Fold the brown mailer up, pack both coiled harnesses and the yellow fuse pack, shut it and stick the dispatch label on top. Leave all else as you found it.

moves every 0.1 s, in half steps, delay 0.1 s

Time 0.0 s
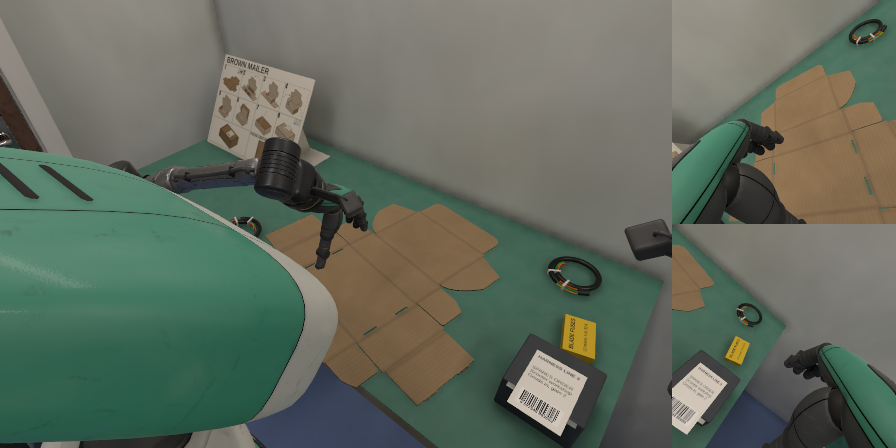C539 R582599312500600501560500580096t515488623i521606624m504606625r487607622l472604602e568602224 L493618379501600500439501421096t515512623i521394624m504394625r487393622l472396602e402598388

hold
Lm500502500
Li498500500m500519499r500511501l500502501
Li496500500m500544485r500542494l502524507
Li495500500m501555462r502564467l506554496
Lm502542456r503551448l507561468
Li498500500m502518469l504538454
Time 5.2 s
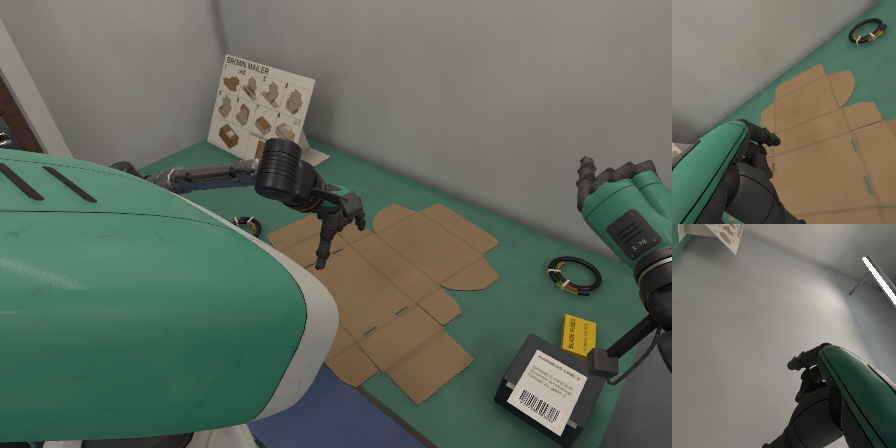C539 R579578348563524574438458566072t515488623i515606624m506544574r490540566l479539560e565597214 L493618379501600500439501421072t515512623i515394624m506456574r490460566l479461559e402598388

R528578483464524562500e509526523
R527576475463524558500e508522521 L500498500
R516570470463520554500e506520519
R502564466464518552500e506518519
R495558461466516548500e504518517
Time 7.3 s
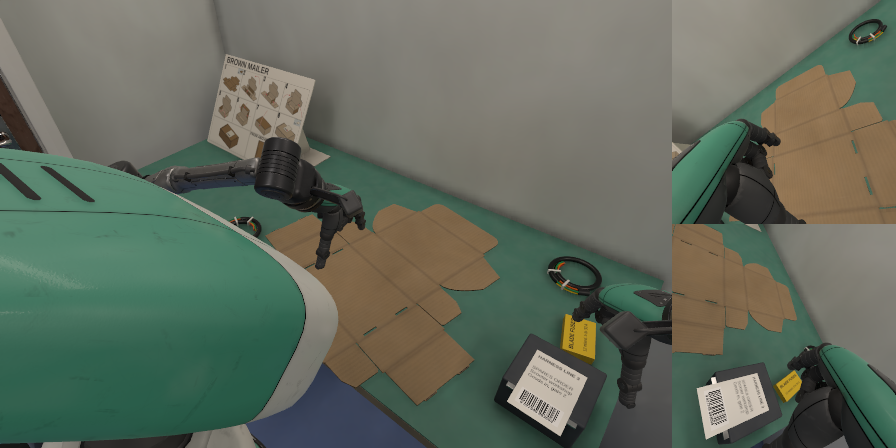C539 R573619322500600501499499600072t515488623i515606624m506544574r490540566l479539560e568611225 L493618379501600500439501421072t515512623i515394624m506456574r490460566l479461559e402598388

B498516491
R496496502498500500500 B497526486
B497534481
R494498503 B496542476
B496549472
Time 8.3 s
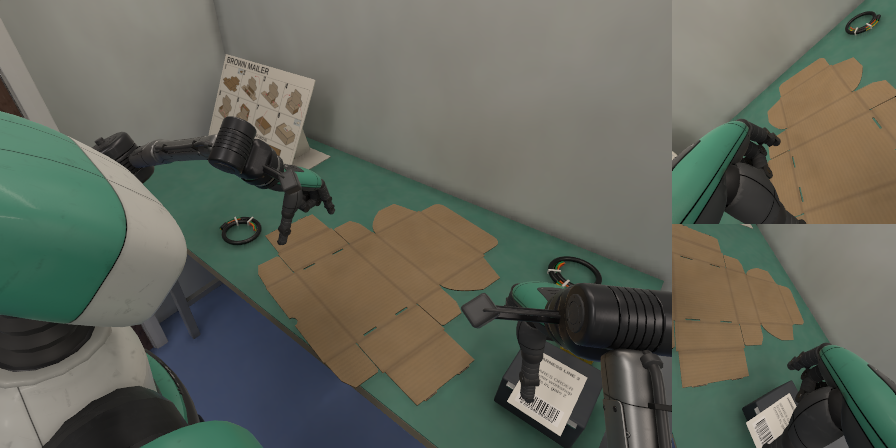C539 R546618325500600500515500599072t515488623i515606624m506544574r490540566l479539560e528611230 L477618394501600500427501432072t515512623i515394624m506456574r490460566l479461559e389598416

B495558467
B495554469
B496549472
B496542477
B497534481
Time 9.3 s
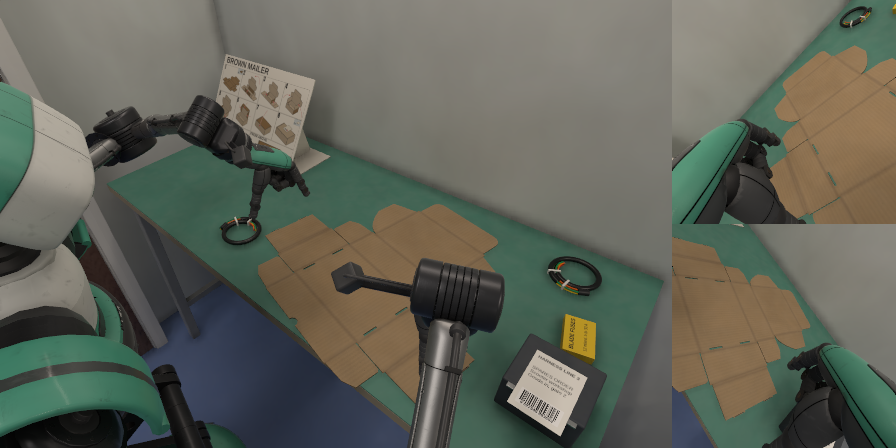C539 R522618331500600500530500595072t515488623i515606624m506544574r490540566l479539560e487611241 L464618410501600500418501443072t515512623i515394624m506456574r490460566l479461559e380598447

hold
R498498502
hold
hold
hold
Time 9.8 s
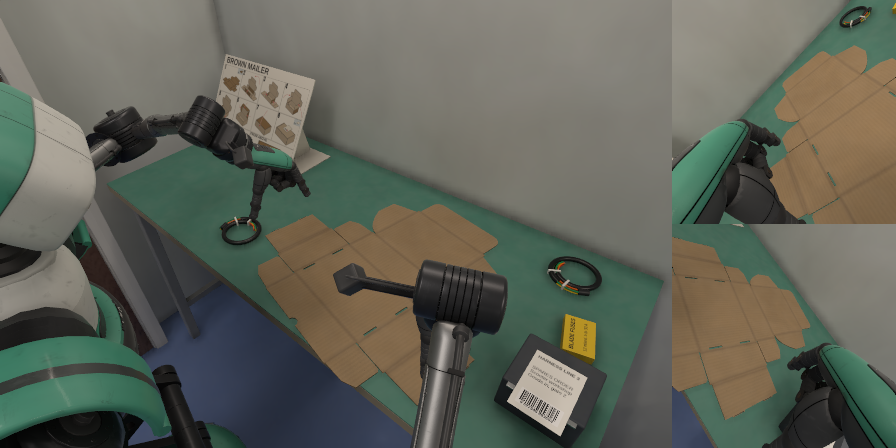C539 R522618331500600500530500596072t515488623i515606624m506544574r490540566l479539560e487611241 L464618410501600500418501443072t515512623i515394624m506456574r490460566l479461559e380598447

L500502498
L502510496502502500500
L505524493504506500500e508520497
L510538487504508498500e513538493
L513552479506510499500e515550492
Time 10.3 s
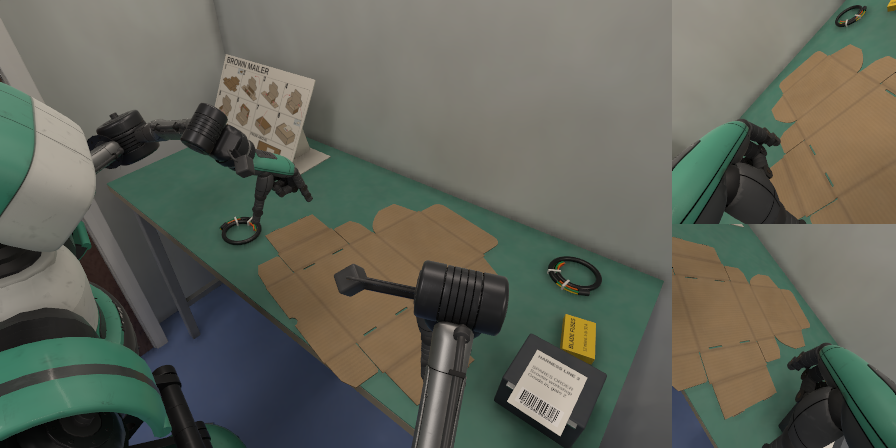C539 R522619331500600500530500595072t515488623i515606624m506544574r490540566l479539560e487611241 L465622408500600502416501446072t515512623i515394624m506456574r490460566l479461559e381599446

L514562469508514497500e516562488
L513568461509516495500e514574482
L507572455507516493500e509582477
L504572450505514493500e504588470
L500566446503514490500e498592464
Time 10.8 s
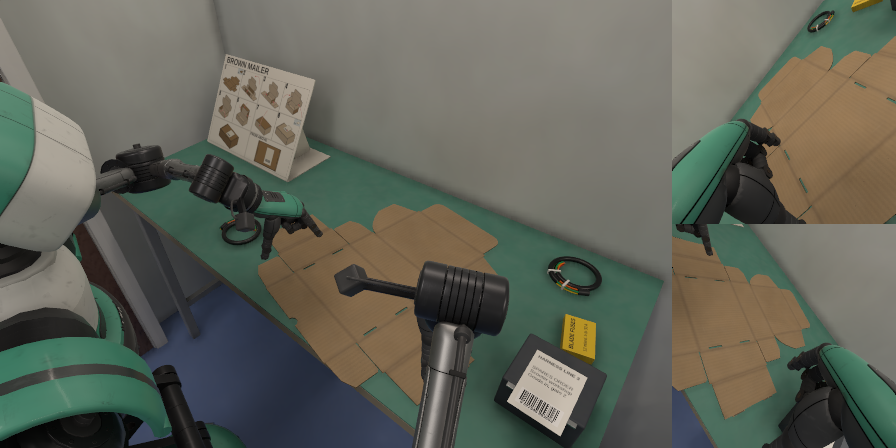C539 R522619331500600500530500595072t515488623i515606624m506544574r490540566l479539560e487611241 L468639399505600508410508457072t515512623i515394624m506456574r490460566l479461559e384617443

L497556443501512488500e491588459
L490550446501508488500e483584456
L488538452499506490500e479576453
L487530458499504490500e477566455
L488522466499502492500e478554461
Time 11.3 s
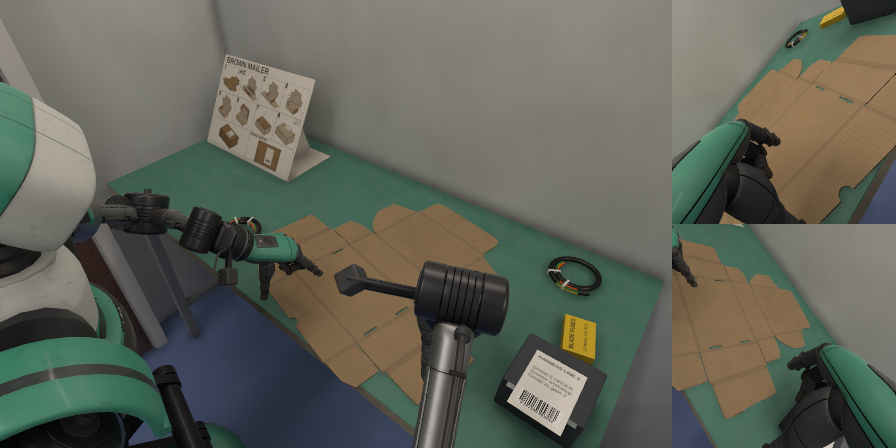C539 R522618331500600500530500595072t515488623i515606624m506544574r490540566l479539560e487611241 L467652386515599508408517465072t515512623i515394624m506456574r490460566l479461559e382639432

L489516475499500494500e482540468
L492510485498500496500e485526476
L495504491e491514487
L498500498500500498500
hold
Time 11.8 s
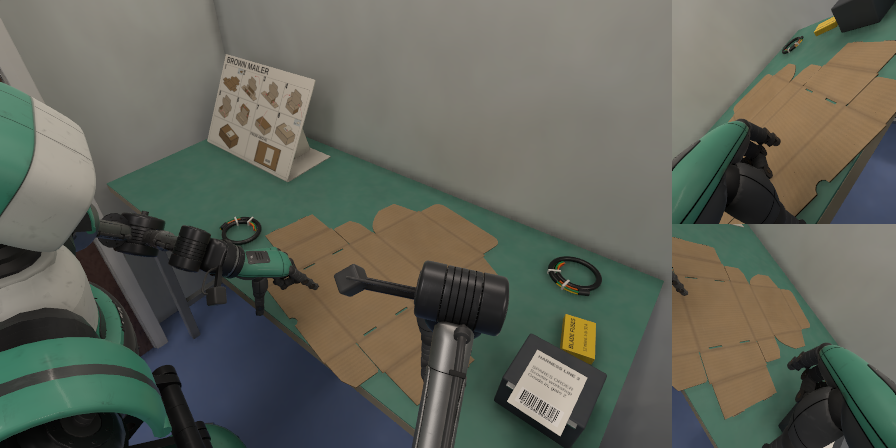C539 R522618331500600500530500595072t515488623i515606624m506544574r490540566l479539560e487611241 L465656381519598507409520465072t515512623i515394624m506456574r490460566l479461559e377649424

L500500500
hold
R499506512500498500500 Lt500496501i500503501
R496524550500494500500 Lt500491502i500509502
R492542584500490500500 Lt500489501i500511501
R490552602500490500500 L500500502t500488500i500512500
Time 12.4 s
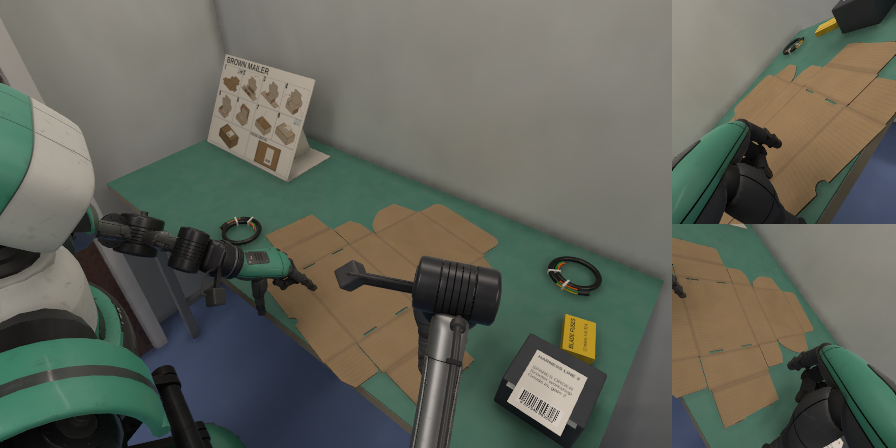C539 R522622338500600500527500596072t515488623i515606624m506544574r490540566l479539560e489613244 L465656381520598508409521465063t515506625i516401626m506456574r490460566l479461559e377649424

R492552602500490500500 Lt500490496i500511493
R490550602500488498500 Lt500490491i500513486
R490550600502488498500 Lt500488483i500511483
R492552602502488498500 Li499503493
R492552602502490498500 Li500502495
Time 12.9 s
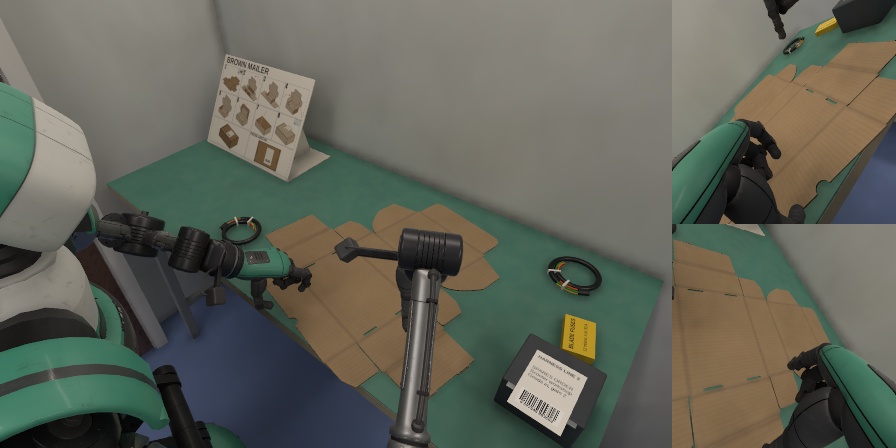C539 R519634362499600499518501598072t515488623i515606624m506544574r490540566l479539560e495623266 L465656381520598508409521465036t516489616i516420612m506456574r490460566l479461559e377649424

R492552602502490498500 Lt499499500i500501500
R492550600502488498500 Lt500501501i500500499
R492552600500488498500 Lt500498499i500501500
R494546588500490498500 Lt501494498i501504499m500500498r500500498l500499499
R494526552 Lt501491497i501508498m500500497r500500497l500500497
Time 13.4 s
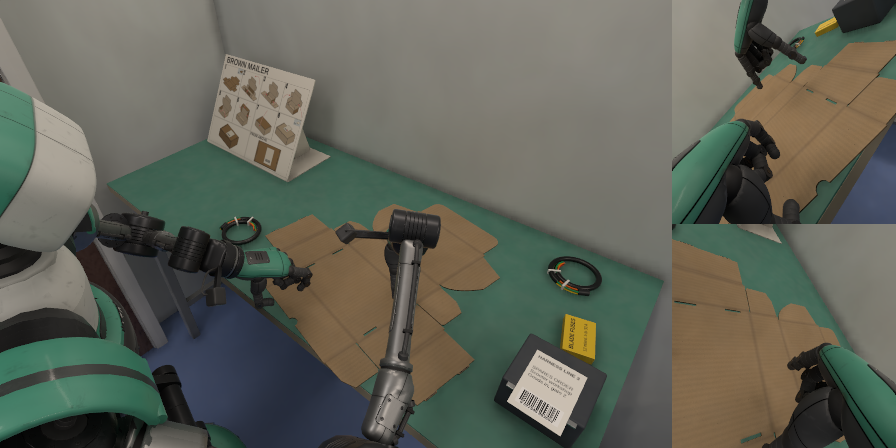C539 R517649391500600499506501600072t515488623i515606624m506544574r490540566l479539560e495628289 L465656381520598508409521465030t515484608i516422609m506456574r490460566l479461559e377649424

Lt500501500i500499499m500501500r500500499l500500499
Lm500500502r500500501l500500502
Lm500500502l500500502
R502500500502500500500
hold
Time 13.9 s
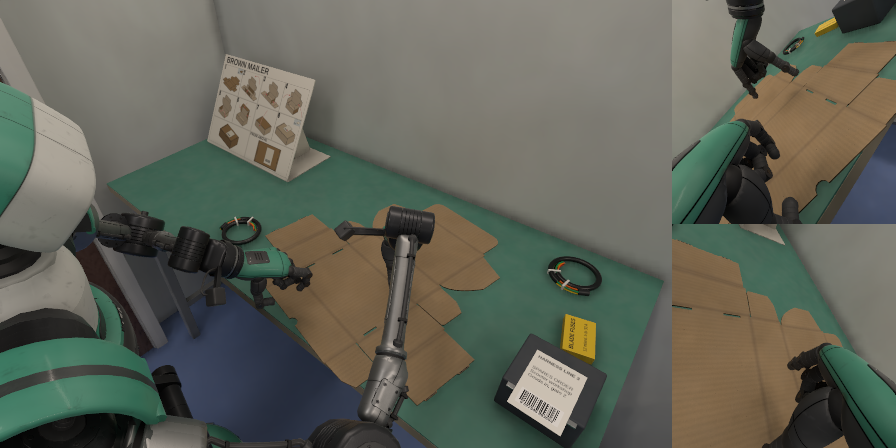C539 R516651395500600500505500600072t515488623i515606624m506544574r490540566l479539560e494629294 L465656381520598507409521465029t516483607i516422608m506456574r490460566l479461559e377649424

hold
L498498500
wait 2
R498534500 L502530504
R498568500 L505560507
R498576498 L505564505
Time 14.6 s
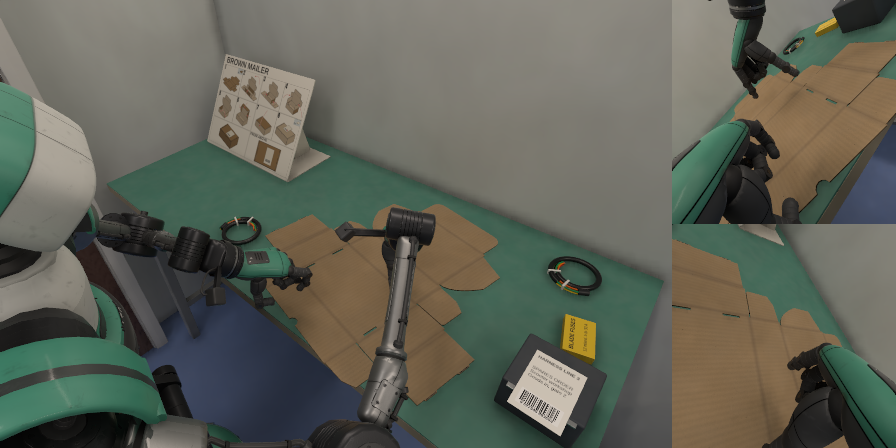C539 R516653395500600500505500600072t515488623i515606624m506544574r490540566l479539560e494630294 L465658381520598508409521465029t516484607i516422608m506456574r490460566l479461559e376649424

R500560500 L504550502
R500546500 L504540502
R498534500e496506496 L504534502
R498522498 L509524507
R502522498 L518524514
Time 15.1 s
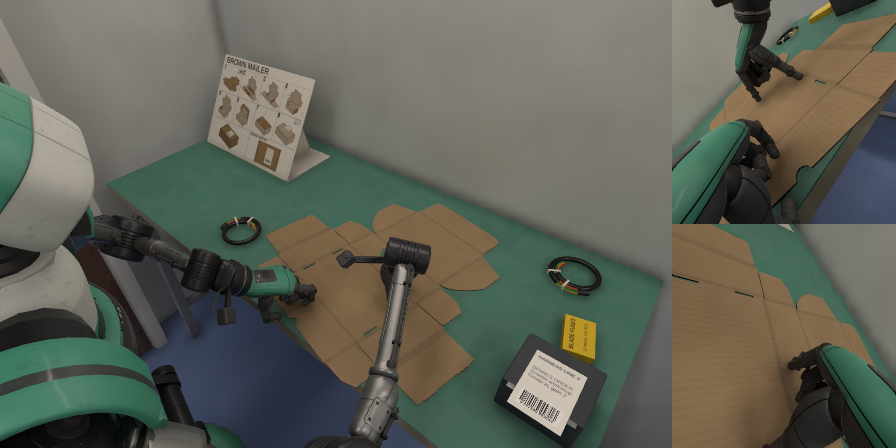C539 R516666395500600501505499600073t515487623i515606624m506544574r490540566l479539560e491634292 L467669382520598507409521465029t515483607i516422608m506456574r490460566l479461559e370650423

L526524521t502502501
Rt503501501 L526522521t502503501
L518512516502498496500e499496508
Rt503501501i502499501 L514504514505498491500
Rt504501501 L513494512506500483500
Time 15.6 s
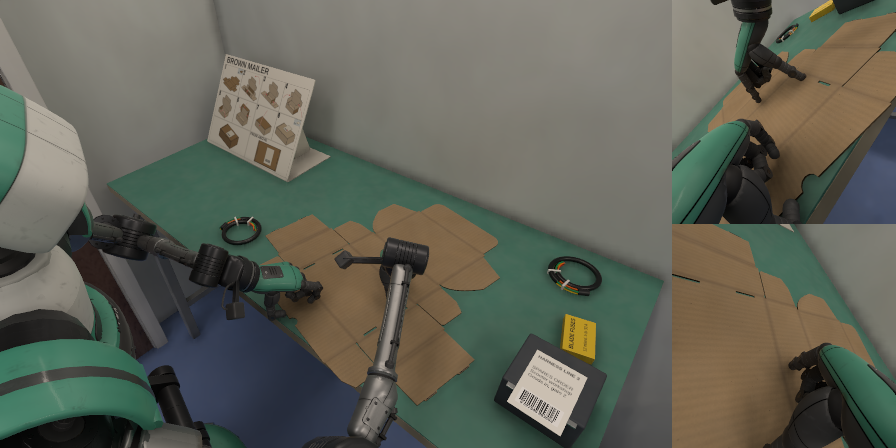C539 R516667395501600501505499600073t513487623i514606623m506544574r490540566l479539560e491634292 L469669384519598507409520465031t516486607i516422608m506456574r490460566l479461559e373649424

L511484509508500481500
Rt503503501 L509474507508500481500t499497499
Rt503503501i503499501 L511464507506500483500t499495498
L515460510503500488500t498495498
L521460513t498495498
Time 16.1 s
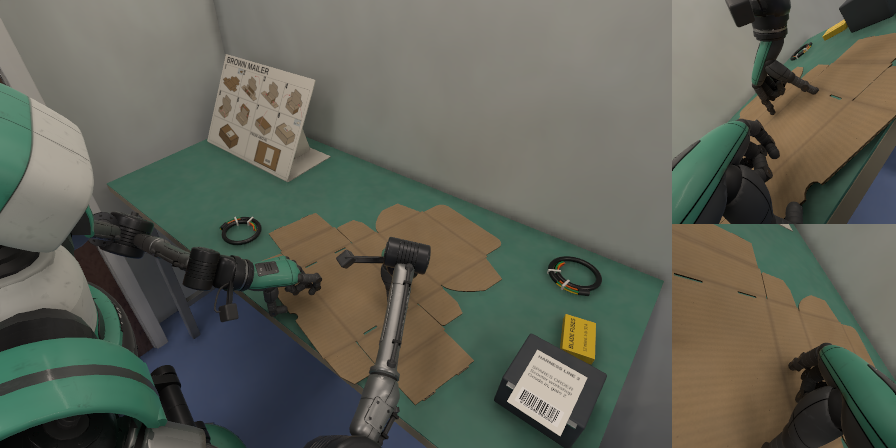C539 R516667395501600501505499600073t515487623i514606623m506544574r490540566l479539560e492634292 L471664386532594513412534467034t517488608i516422608m506456574r490460566l479461559e370649425

L521464513t499499500
Rt502503501i503498501 L524466515500500502500t500501500
L528472519497500508500
Rt503503501i504497501 L532478522494500513500
Rt504503501 L535486524494500515500e546484505
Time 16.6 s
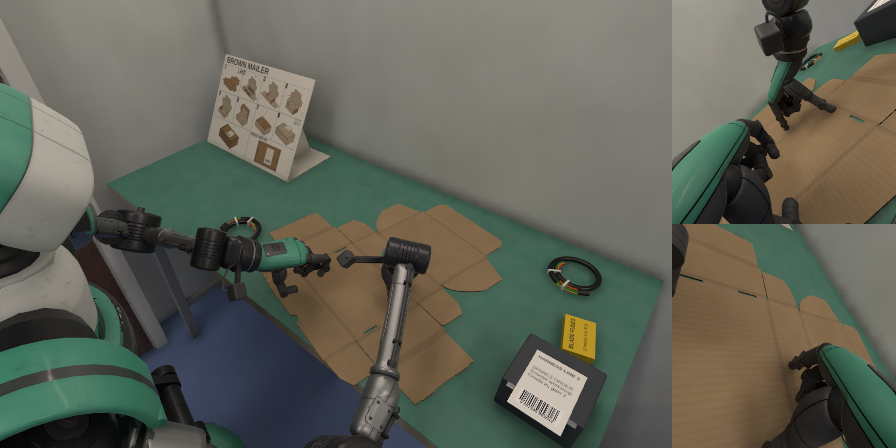C539 R517667395501600501506499600073t515487623i515607623m506544574r490540566l479539560e492634292 L477654389532594512412534466030t516484607i516422608m506456574r490460566l479461559e377647426

Ri504497502 L537492525494500515500e544482505
Rt504503501i503496502 L537498527494500513500
Rt504503500i503496502 L537502525497500508500
Rt504502500i503496502 L535508524498500504500
Rt503500500 L533514524
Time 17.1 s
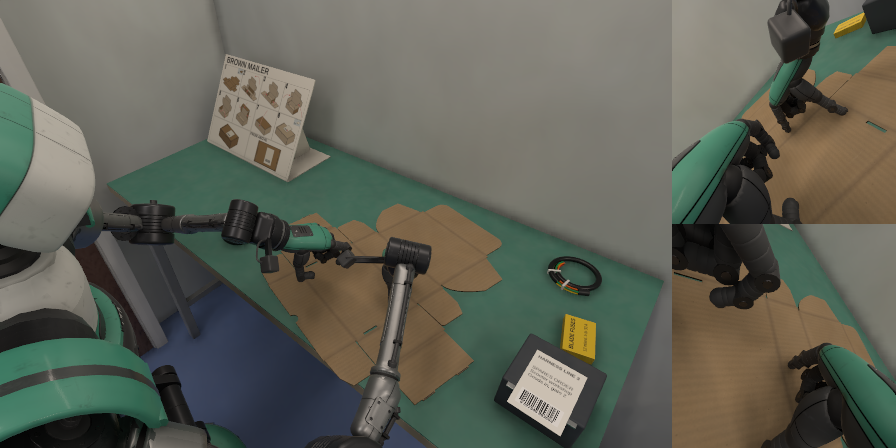C539 R517667395501600501505499600073t516488622i515607623m506544574r490540566l479539560e492634292 L485653396520598508409521465030t516484607i516422608m506456574r490460566l479461559e386643427

Rt501498499i503495502 L531520524
Rt503496499 L528524521
Rt500497499 L526528517
Rt502498499 L522528515
Rt501498499 L513520510
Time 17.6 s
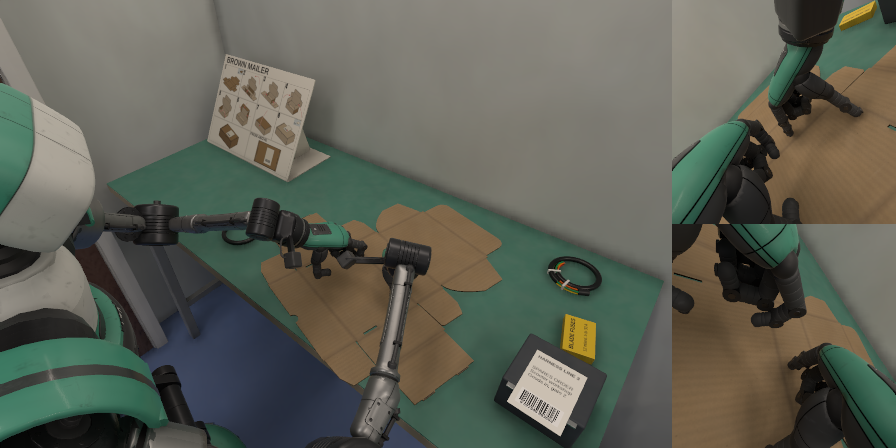C539 R517667396501600502505498600074t515486621i515606624m506544574r490540566l479539560e491634292 L493658401519598507409520465030t516484607i516422608m506456574r490460566l479461559e389644426

L502506502
Rt503498499 L485488490
Rt502498499 L470474478
Rt498499499i502495502 L461470473
Rt503498499 L457474473
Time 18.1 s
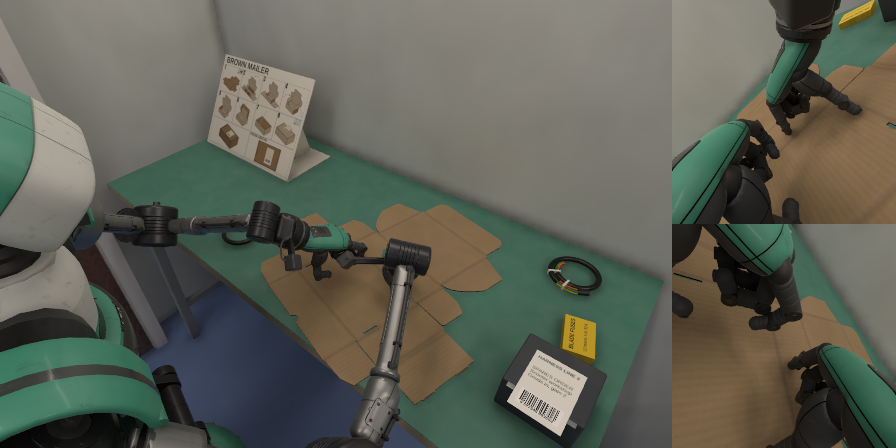C539 R517667396501600502506498600074t515486621i515606624m506544574r490540566l479539560e491634292 L492658400520598507409521465030t516484607i516422608m506456574r490460566l479461559e388644426

Rt503498500 L455480475500502500500e483496510
Rt499498500 L452482476500506500500
L460476483500518496500
Rt503499499 L471470493501528492500
Rt503499499 L478468499501534490500
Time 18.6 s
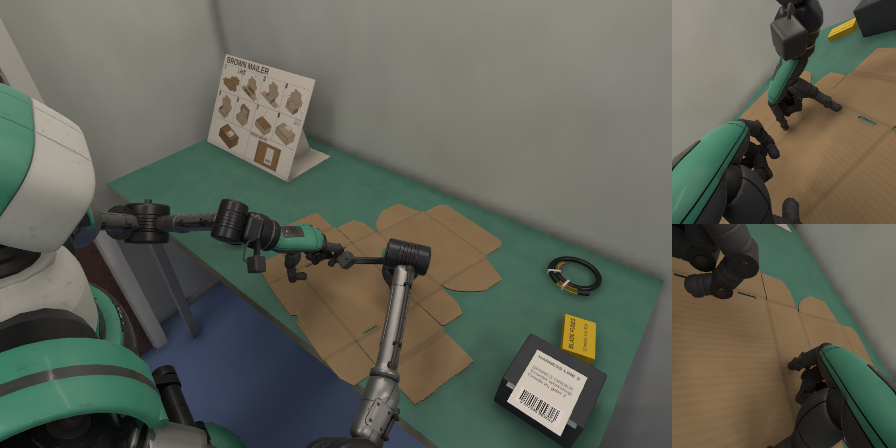C539 R516667396501600502505498600074t514485621i515605624m506544574r490540566l479539560e491634292 L480651393522597506407523470030t516484607i516422608m506456574r490460566l479461559e381643428

Rt499499499i503496502 L480470502501536490500
Rt503498500 L477472505499536488500
L475476511496534485500t499503503i499497503
Rt499499500i504496502 L472480517494534483500t499508510i499492511
Rt503499499 L472484519492534483500t499511515i499488517
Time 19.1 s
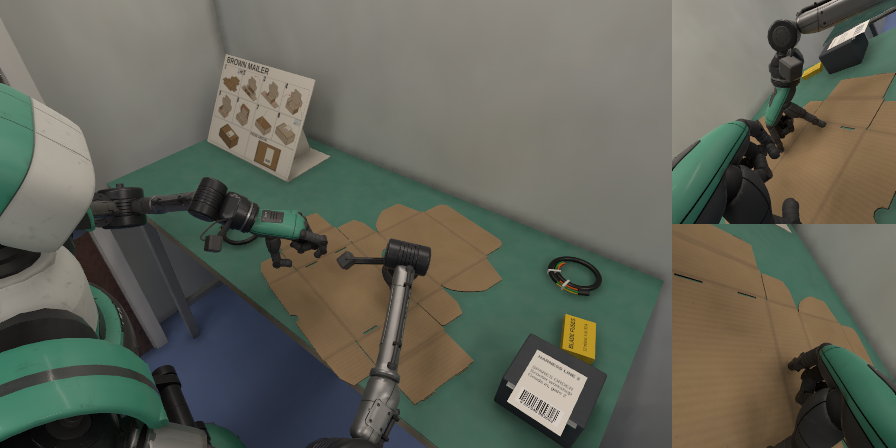C539 R517667396501600502505498600074t515485621i515605624m506544574r490540566l479539560e491634292 L474643394533594499406533500031t516485607i516421608m506456574r490460566l479461559e366636436

L471488521490532483500t500515514i500484513
Rt501499499 L471490521490532483500t499516508i501485506
Rt503498500 L471490523490532483500t501516501i501490500
Rt501498500 L471488525490530481500t500510499i500492499
Rt503498500 L473490527490528483500e456460497
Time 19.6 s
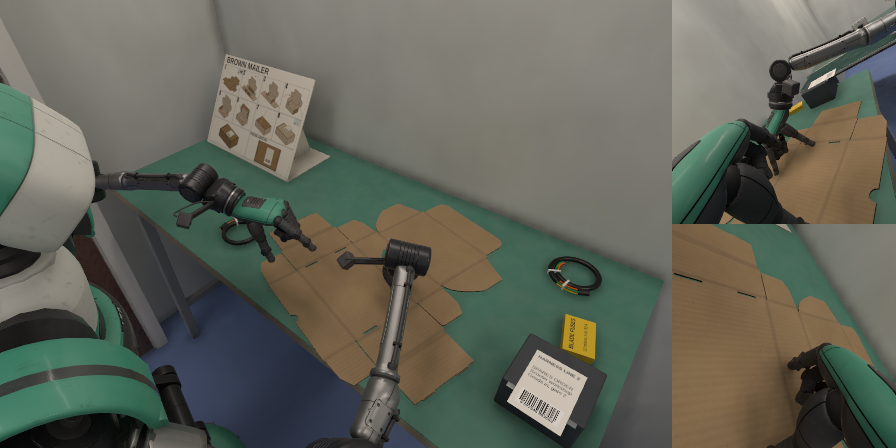C539 R517667396501600502506498600074t515486621i515606624m506544574r490540566l479539560e491634292 L466639398545587481416549525064t515507624i515399625m506456574r490460566l479461559e345620440

Rt502499499 L477490525490526485500e469492490
Rt501499499 L477490521490528483500
Rt503499499 L475490521490530481500
L471490523490532481500
Rt501498500 L471488525490532483500
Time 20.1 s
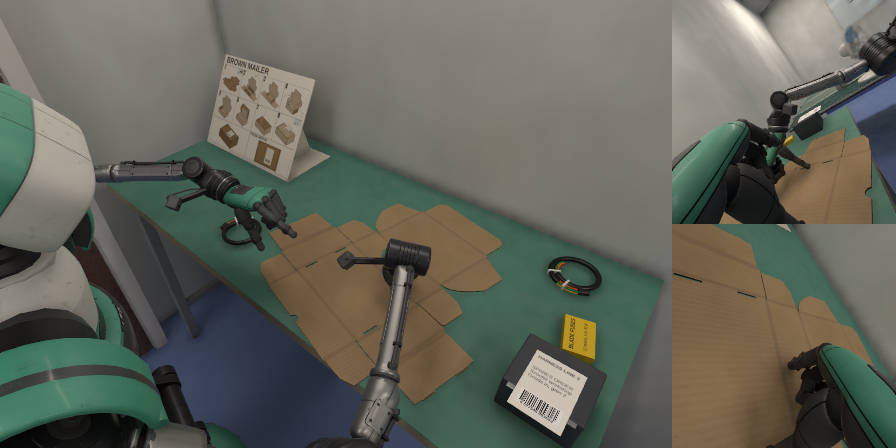C539 R517667396501600502506498600074t515486621i515606624m506544574r490540566l479539560e491634292 L460636403551578464432562538071t515512623i515395624m506456574r490460566l479461559e336618438

L471488525490534483500e512546485
Rt498499500 L471490523490534481500e520550484
Rt503499499 L480494516491526487500e520542486
L491498507495512495500
Rt501499499 L498500500498504500500
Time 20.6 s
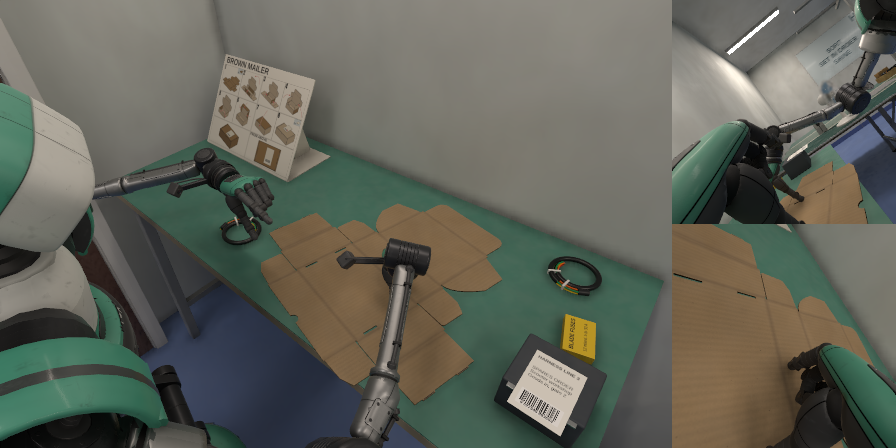C539 R517667396501600502506498600074t515485621i515606624m506544574r490540566l479539560e491634292 L451632408550565443457576549071t515512623i515396624m506456574r490460566l479461559e339630433

Rt503498500i503496502
L502502500
Rt502499500
Rt498500499
Rt502499499
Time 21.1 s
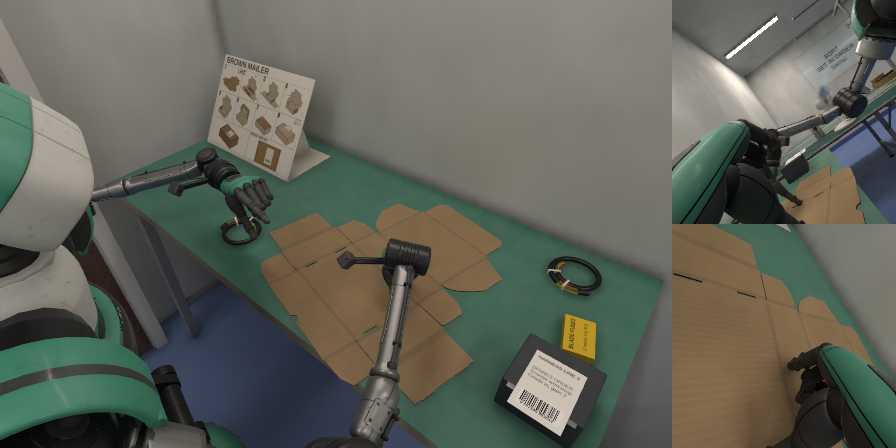C539 R517667396501600502506498600075t515485621i515605624m506544574r490540566l479539560e491634292 L451632408550564442459577549071t515512623i515396624m506456574r490460566l479461559e339630433

hold
Rt502499500
Rt503499500
hold
Rt501499500
Rt498500500
Rt503499500
Rt503499500
Rt504499500
Rt503500499
Rt502500499
Ri502497501
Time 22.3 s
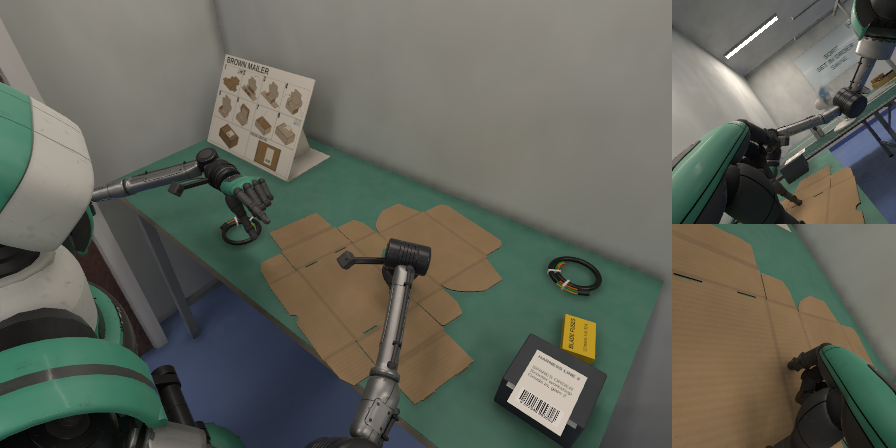C539 R517667396501600502506498600074t516485621i515605624m506544574r490540566l479539560e491634292 L451632408549564442458577549071t515512623i515396624m506456574r490460566l479461559e339630433

Rt498499500
Rt502498500
hold
Rt501499499
Rt499500499i503498501
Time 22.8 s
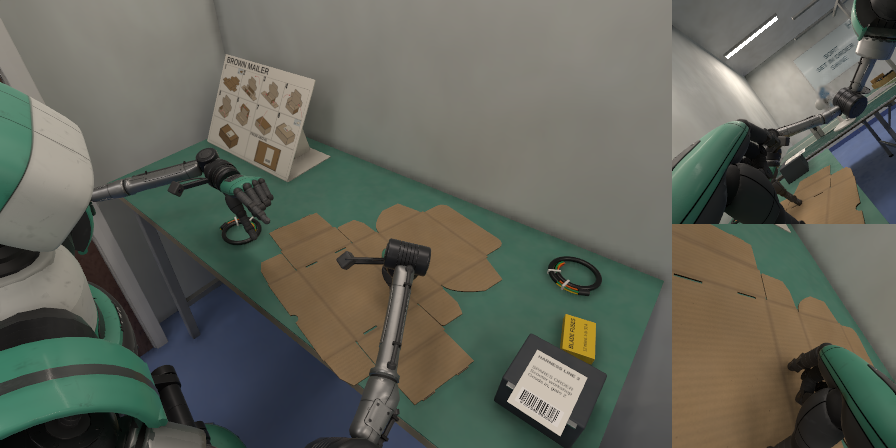C539 R517667396501600502505498600075t515485621i515605624m506544574r490540566l479539560e491634292 L451632408550564442458577549071t515512623i515396624m506456574r490460566l479461559e339630433

Rt503499500
Rt503499500 L504502498502498502500t500492501i500503501
R496520496t499499500 L511508491505486509500t500487501i500509501
Rt503499500 L520514484508476515500t500486500i500512501
L523516479510472519500t500488495i500512498
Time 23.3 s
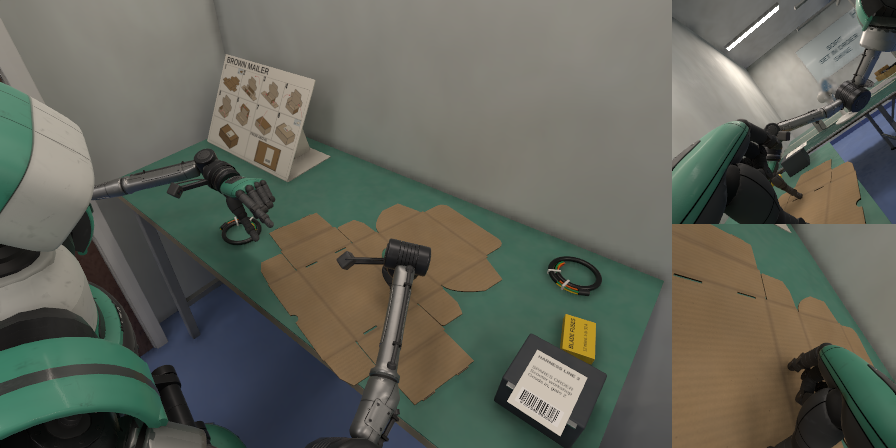C539 R517667396501600502505498600075t515485620i515605624m506544574r490540566l479539560e491634292 L452634407550568446452574548058t515502624i515403626m506456574r490460566l479461559e338629433

Rt503499500 L525518479510470519500t500488488i500511491
Rt502500500i503498501 L525518479512470520500t501489484i501512484
Rt498500500 L525518479512470520500t501491492i500508493
Rt503500500 L525516479512470518500t500490499i501511495m500500498r500500498l500500499
Rt502500500i504498501 L524516481510470515500t500499497i500501495m500500501r499500500l500500501
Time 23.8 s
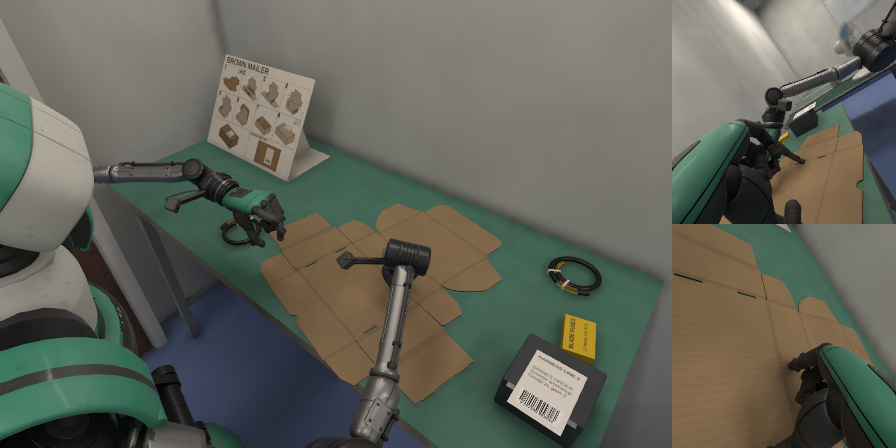C539 R516667396501600502505498600075t515485621i515605624m506544574r490540566l479539560e491634292 L459639402548581467428558538031t516484610i515421614m506456574r490460566l479461559e336616438

Rt499500500 L522514480508472515500t499497498i500503498m500500499l501500500e524484515
Rt503500500 L522512480508474515500t500491496i501508498m500500497r500500498l500499498e531506512
Rt502500500 L522514480510474515500t500502500i500499499m500500501r500500501l501500500
Rt498500500 L522518480510472517500t500498500i501503496m500500499r500500499l500500499
Rt502500500 L520520480508468517500t501504498i500497498m500500502r500500502l500500501
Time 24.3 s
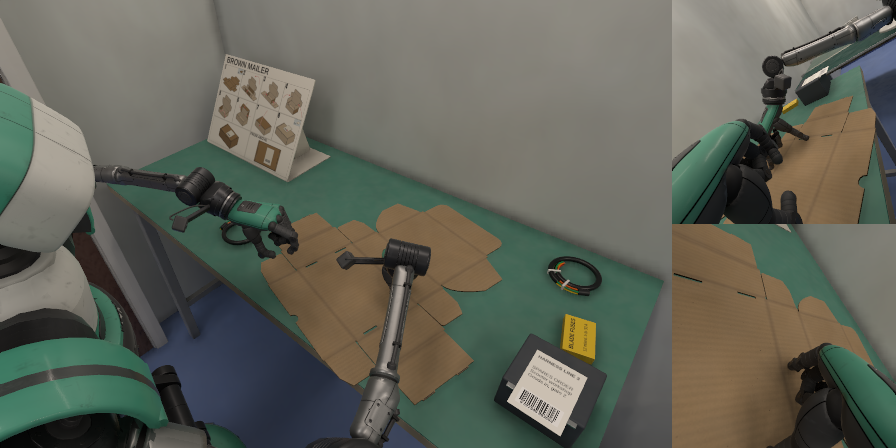C539 R517667396501600502506498600075t515485621i515605624m506544574r490540566l479539560e491634292 L464644397541590484413544524022t516479609i516427609m506457573r490460565l479461558e343616441

Ri503498500 L518520480508466517500t500504498i500496499m500500501l500500501
Rt503500500i503499500 L515524478506466515500
L509526477504466515500
Rt503500500i503500500 L503528474502466514500
L499530472503466512500t500501500
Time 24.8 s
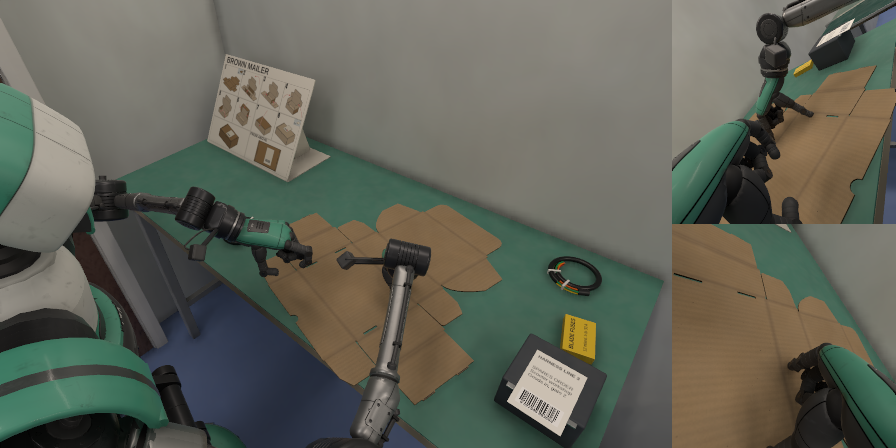C539 R517667396501600502506498600074t515485621i515605624m506544574r490540566l479539560e491634292 L467650392531595499405530497029t516483607i516423608m506457574r490460566l479461560e358633437

Rt501500500i503501499 L497534471501466512500
L495538473501464512500
Rt498501500i503502499 L496552479501470510500
Rt503500500 L500568486501480506500
Ri503502499 L503572494500490504500
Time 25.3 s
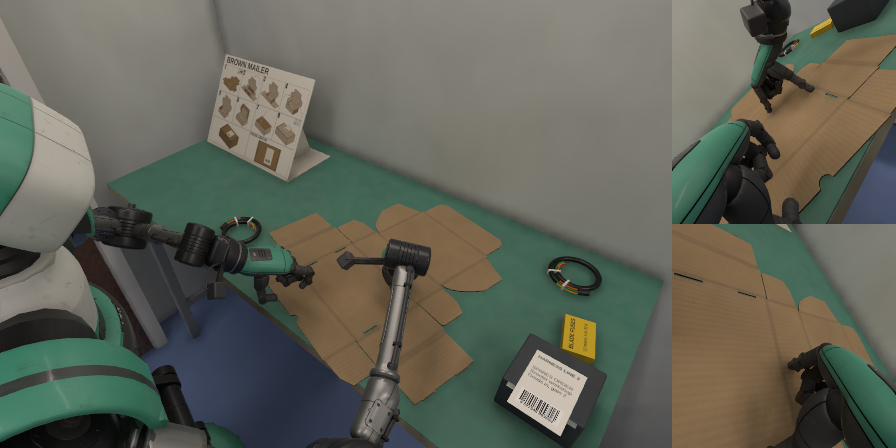C539 R517667395501600502506498600074t515485621i515606623m506544574r490540566l479539560e491634292 L466661385521598507407522469029t516484607i516423608m506457574r490460566l479461560e370646428

Rt502500500i503503499 L504562500e485506494
Rt501500500 L504540502
Rt498501500
Rt503500500 L502522504
Rt502501500i503502499
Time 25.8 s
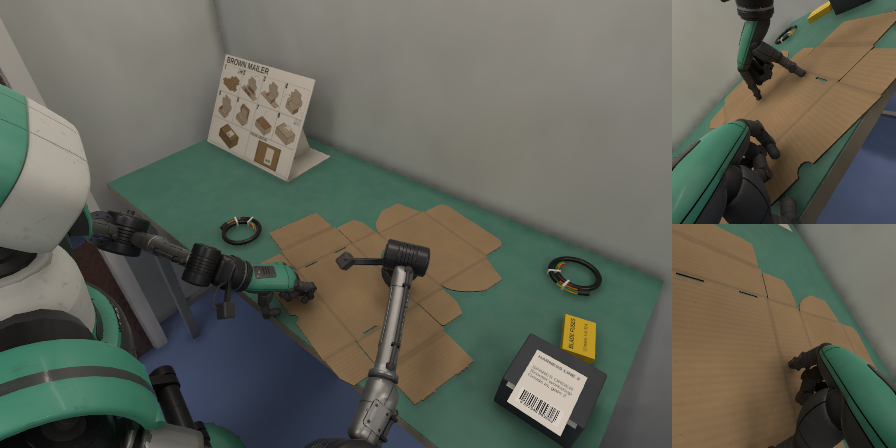C539 R516667395501600502506498600075t514486620i515608623m506544574r490540566l479539560e491634292 L466669384519598507408521467028t515482606i516423608m506457574r490460566l479461560e369648425

Rt502501501 Lt502503501
Rt503501501 L509522509
L516522514t502504502
Rt499501500 L524522519
Rt503500500 L528524521
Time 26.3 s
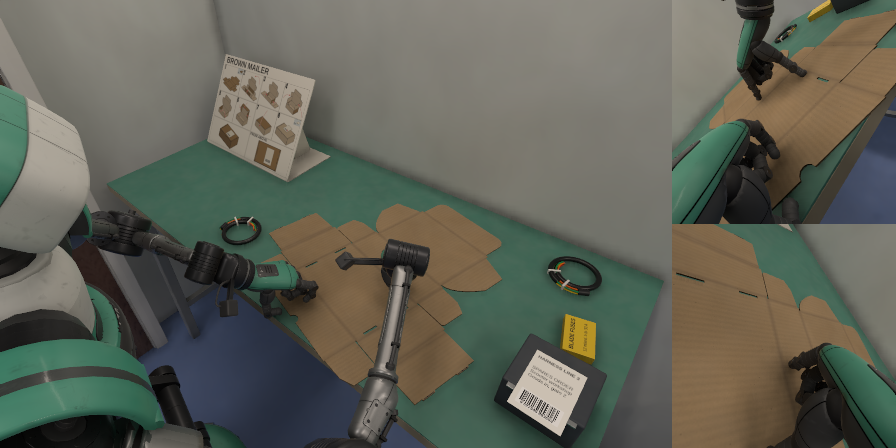C539 R516667395501600501506499600075t515486621i515608623m506544574r490540566l479539560e491634292 L467669385519598506408520467030t516484607i516423608m506457574r490460566l479461560e370648425

L522524519
Rt499501500
Rt502501500
Rt504500500 Lt499499500
Lt499498500
Rt502501500 L511524511
Lt499497499
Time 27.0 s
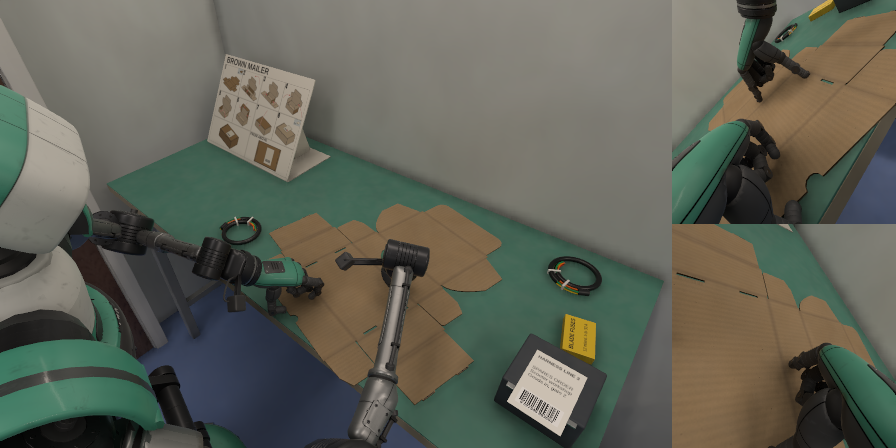C539 R516667395501600502506498600075t514486621i515608623m506544574r490540566l479539560e491634292 L470669387518598506408519467032t517487608i516423608m506457574r490460566l479461560e371648426

Rt503501500 L512522514t498497499
Rt503500500 L514520514t498496499
Rt499499500 Lt498495499
Rt503498500i503501500 L513518512t498495499
Rt502499500i503500500 L511518511t498495499
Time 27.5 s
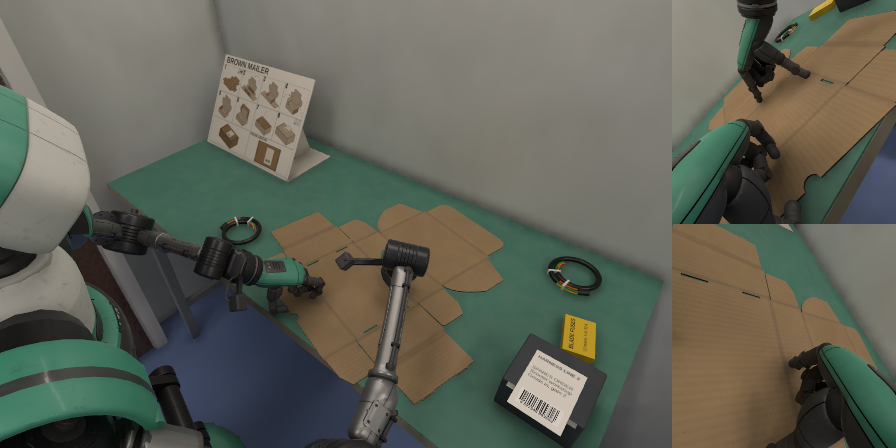C539 R516667395501600502505498600076t515486620i515609622m506544574r490540566l479539560e491634292 L470669387518598506408519467032t517486607i516423608m506457574r490460566l479461560e372648426

Rt504499500 Lt498495499
Ri503499500
Rt502500500i503499500 L509514509502500496500
Rt504500500i503499500 L509508509503502492500t497495499
Rt503500500i503499500 L507502509505502491500
Rt499501500i503498500 L505496507505502489500
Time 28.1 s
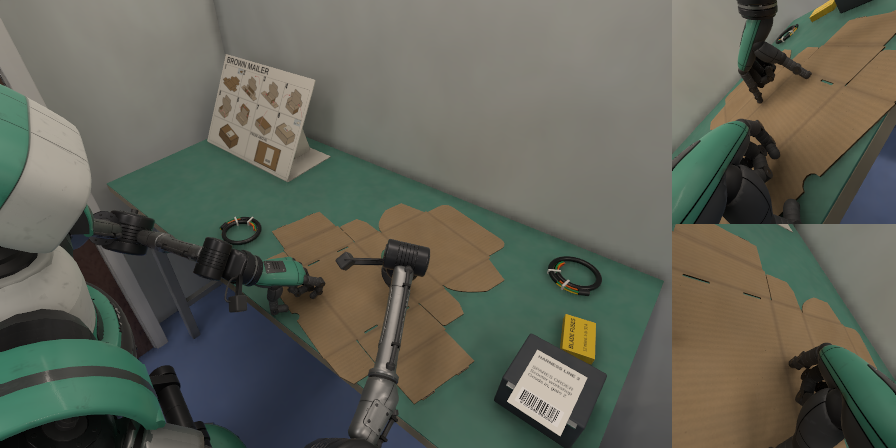C539 R516667395501600502505498600077t515484620i515609622m506544574r490540566l479539560e491634292 L470669387520598507408521467030t516485607i516423608m506457574r490460566l479461560e371648426

Rt502501501 L505490505503502488500t498495499
Rt504501501 L506484503504502486500t499495498
Rt503501501 L505482505504502486500
Rt503502500 L505482505504500486500
Rt502502501 L507484505503500490500
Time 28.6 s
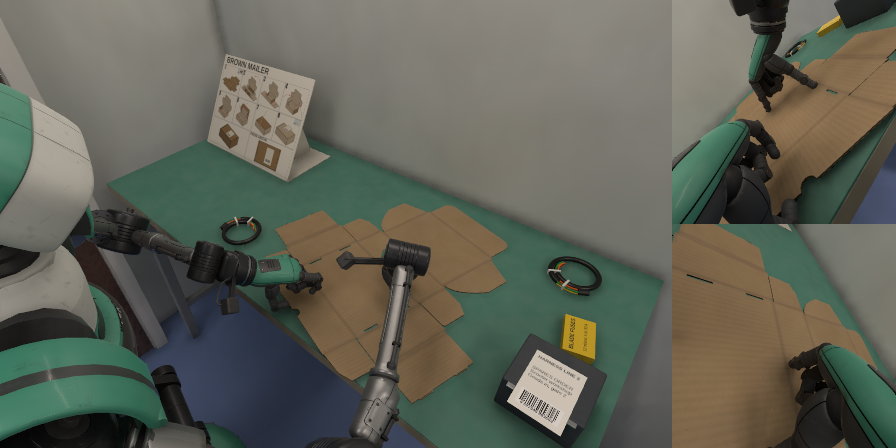C539 R516667395501600502506498600077t515484620i515608623m506544574r490540566l479539560e491634292 L471666388529595510410531469029t515484607i516423608m506457574r490460566l479461560e367648426

Rt498503501 L508492503t500496498
Rt503501501
Lt501500500
Rt503501501i503498501 Lt501503501
Rt500502501 Lt501504501
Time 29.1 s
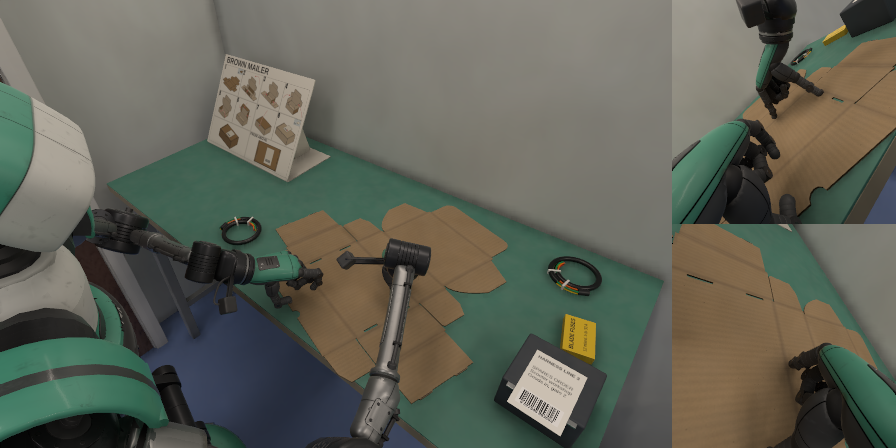C539 R517667395501600502506498600077t516484620i515608623m506544574r490540566l479539560e491634292 L472664388533594511411535470026t515480606i516423608m506457574r490460566l479461560e367647426

Rt503502501 L500502502500502502500
L496504502493508511500
R496520496t501503501 L492508501485514522500
Rt503503501 L492510499483518526500
R496522496 L492512499483516524500
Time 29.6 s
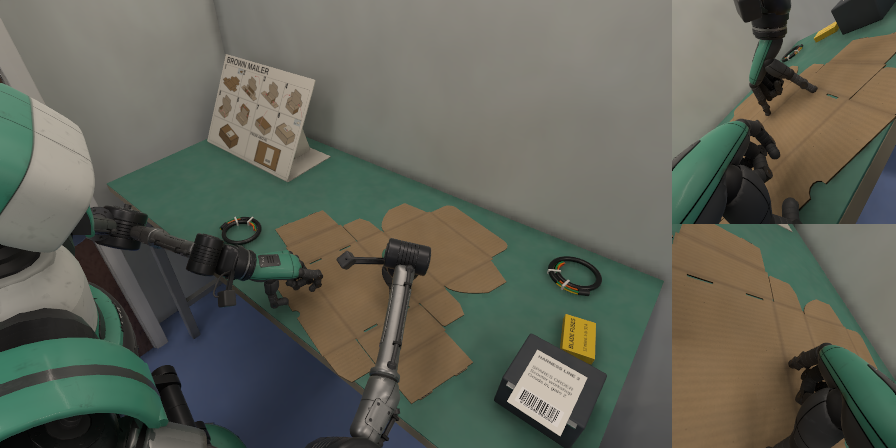C539 R517667395501600502505498600077t516484621i515608623m506544574r490540566l479539560e491634292 L471664388528596507408529472029t516484607i516423608m506457574r490460566l479461560e367646428

Rt501503501 L494518499488512519500e502484514
Rt503503501 L496524500493508511500
R496524498t502504501 L498530500495504505500
Rt500504501 L502530502
Rt498505502i502498501 L507522505
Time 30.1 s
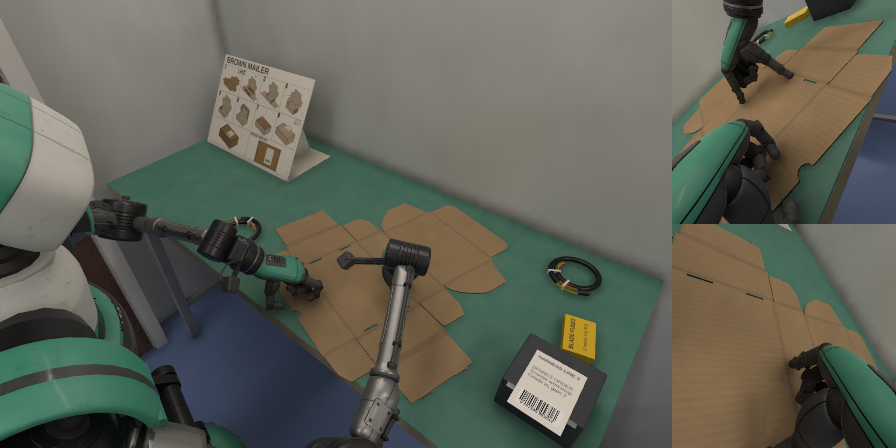C539 R517667395501600502505498600077t516484620i515608623m506544574r490540566l479539560e491634292 L468669387512599494403511481029t516484607i516423608m506457574r490460566l479461560e367643431

Rt503504502i502497501 L513522510
Rt503504502 L517522512
Rt504504502i503497501 L519522512
Rt503505502 L517522512
Rt504505502 L513522512
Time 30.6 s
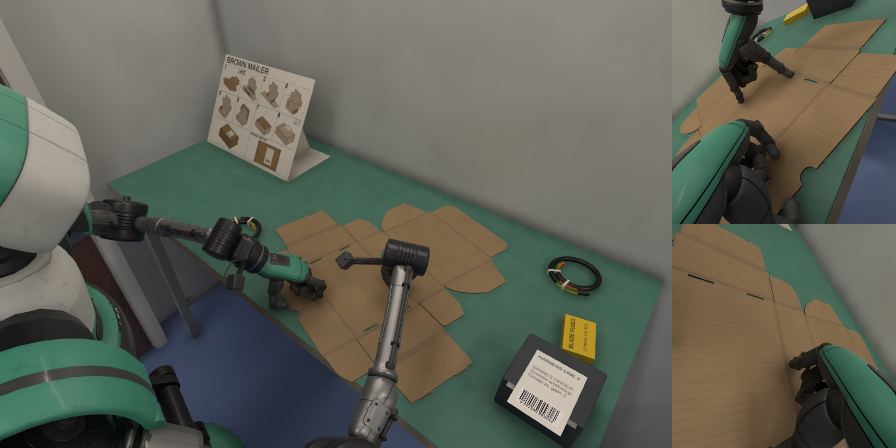C539 R516667395501600501506498600076t515485621i515608622m506544574r490540566l479539560e491634292 L470670388511599493402509481029t517484607i516423608m506457574r490460566l479461560e369643431

Rt504506502 L513522512
Rt503506502i504497501 L515522512t498500500
Rt500507502 Lt497499500
Rt504506502 Lt496498500
Rt501507502
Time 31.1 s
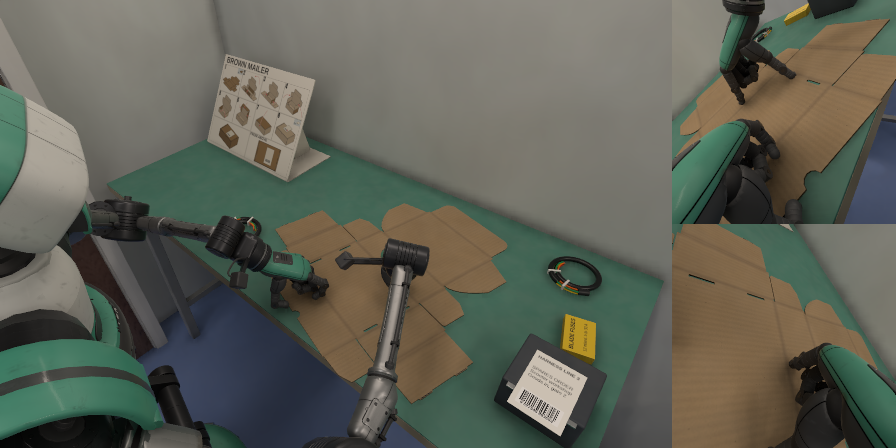C539 R516667395501600501506499600076t514485621i515608622m506544574r490540566l479539560e491634292 L471669389511599493402509481032t518486607i516423608m506457574r490460566l479461560e370643431

Rt505507502i504496501 Lt495497499
Rt505508502 Lt495496499
Rt504508503 L513524510
Rt500509503 Lt495495499
Rt504508503 L515524512t495495499
Rt504509503 L517524512t494494499
Rt505509503
R500526500t504509503
Rt506509503 Lt495494499
